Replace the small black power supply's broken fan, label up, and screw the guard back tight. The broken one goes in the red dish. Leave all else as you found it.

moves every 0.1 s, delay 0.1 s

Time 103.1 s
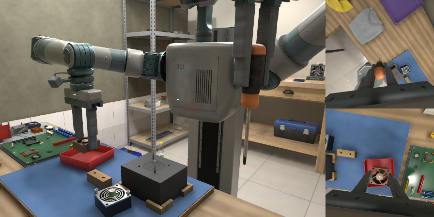C512 R444570420500600500423500564059e390497486 L538513345500600500408500461029e619453370

hold
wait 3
R502499500
hold
hold
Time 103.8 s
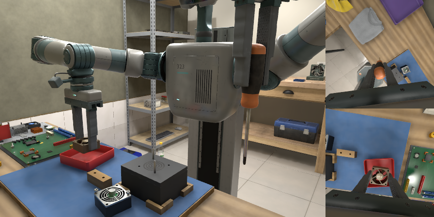C512 R444570420500600500423500564059e390497486 L538513345500600500408500461029e619453370

hold
hold
R499507501
R499515502
R499520502
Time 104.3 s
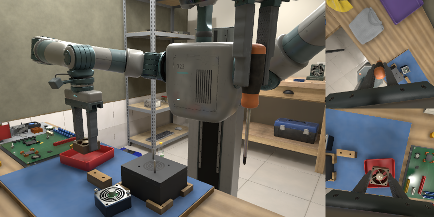C512 R444573420500600500423500564059e390498486 L538513345500600500408500461029e619453370

R499518501
R499513501
R500509501
hold
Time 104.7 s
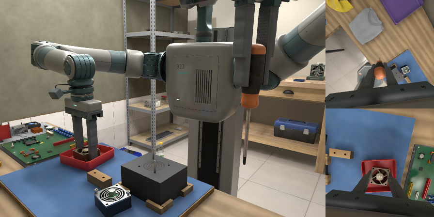C512 R443578420500600500423500564059e390502486 L538513345500600500408500461029e619453370

hold
hold
R500500501500500500515
hold
hold
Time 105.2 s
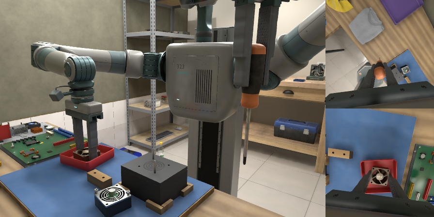C512 R444579420500600500423500564074e390503486 L538513345500600500408500461029e619453370

hold
R501497501
R501487501
R501474501
R500457501e503475502
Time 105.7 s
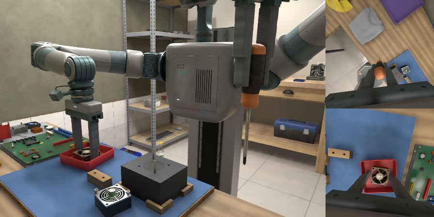C512 R444577420500600500423500564074e390500486 L538513345500600500408500461029e619453370

R501447499e505469501
R507446488500501500500e510468489
R515454475500503500500
R524470460500504500500
